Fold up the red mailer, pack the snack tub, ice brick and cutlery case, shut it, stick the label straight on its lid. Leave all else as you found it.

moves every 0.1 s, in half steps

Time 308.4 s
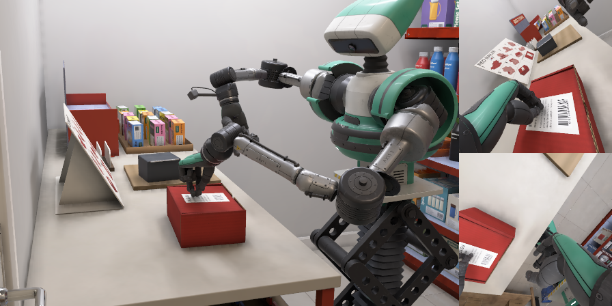C513 R507582627524550417510584554026t515519625i515575626m507544574r490540566l478539560e541536724 L480602583487598516561521424000t515453622i525450625m505451624r490457556l478458551e569583516

Rt500486500i500514500 L471510492
L484530496
L496526498
L499518497
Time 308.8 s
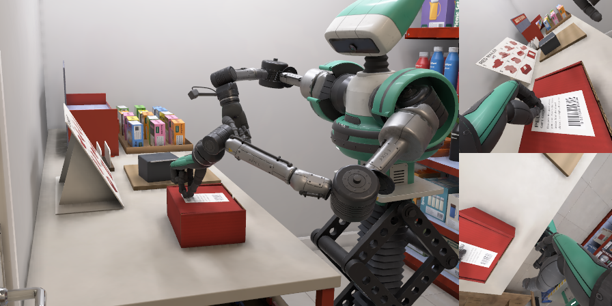C513 R508582627524550417510584554046t515505625i515589626m507544574r490540566l478539560e541536724 L476603582486598517561522424000t515452622i525450625m505451624r490457556l478458551e567583518

L499504497
L506490500
L549488512
L589492521
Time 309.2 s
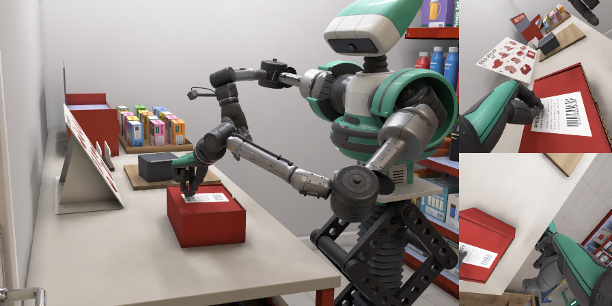C513 R507582627524550417510584554047t515505625i515589626m507544574r490540566l478539560e541536724 L479602583487598516561521424000t515452622i525450625m505451624r490457556l478458551e568583516

L579514517
L539530510
L510528502
L502518501
